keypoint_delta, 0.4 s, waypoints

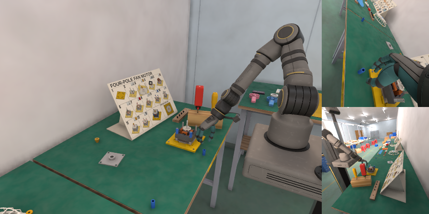R 203 514 813, 0 100 0, -96 0 -28, 26, tips 13 20 104, 20 59 105, 6 59 106. Base. Camera 577, 0 40 92, 100 -1 0

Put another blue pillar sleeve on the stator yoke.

R494537480505501500497501498t500500500i500500500m500500500 B500500500
